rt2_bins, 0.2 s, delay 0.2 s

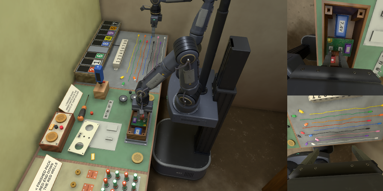R 323 -307 1092, 0 0 -100, 0 -100 0, 110. L 302 285 882, 0 1 -100, 100 2 0, 23. Base. Camera 177 1069 1890, 10 -68 -72, -99 -17 2

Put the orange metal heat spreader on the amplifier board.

0 128 128 128 128 128 128 0 128 128 127 128 128 128 167 128 128 128
